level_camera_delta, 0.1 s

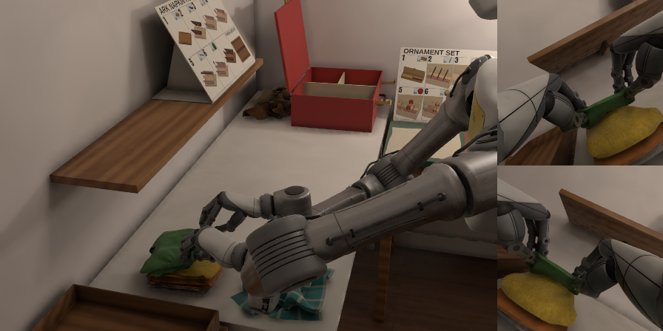R -134 775 1198, -74 67 -6, -68 -73 11, 1, tips 16 37 134, 26 54 136, 7 56 138, -11 52 132. L -161 775 1097, -61 68 42, 64 73 -24, 0, tips 17 -40 134, 27 -55 136, 5 -56 138, -11 -52 131. Base. Camera 888, -2 45 89, 100 4 0

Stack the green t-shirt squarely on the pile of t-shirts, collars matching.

R510516498499500494499t506542478i492474486m499483490r500500500 L510516498498500493501t505461479i492526486m500518490r500499500 B500500500
